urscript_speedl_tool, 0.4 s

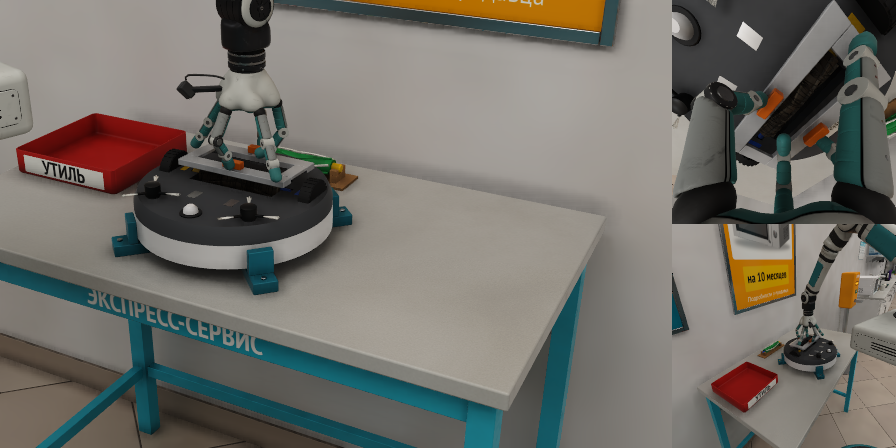R -136 578 1431, 0 100 0, 70 0 72, 61, tips 0 -43 145, 100 -33 140, 26 50 146, -9 13 137, -100 -33 140. Base. Camera 1561, 1 44 90, 100 -1 0

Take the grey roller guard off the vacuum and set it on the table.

speedl(in_tool([-0.114, 0.036, -0.123, -0.34, -0.07, -0.01]), a=5)
rq_move(181)
set_thumb([0.000, -0.004, 0.004])
set_index([0.000, 0.000, 0.000])
set_middle([0.003, -0.007, -0.004])
set_ring([0.000, 0.000, 0.000])
set_little([0.000, 0.000, 0.000])
set_base([0.000, 0.000, 0.000])
